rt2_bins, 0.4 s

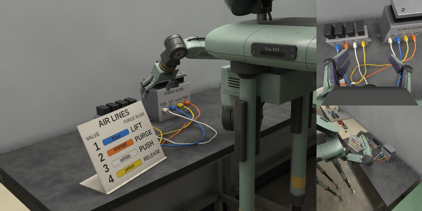R 645 13 192, 64 -9 -77, -14 -99 0, 102. Base. Camera -536 954 593, 75 -60 -29, -64 -77 -7

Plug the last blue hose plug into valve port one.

1 128 128 128 128 128 128 37 128 128 128
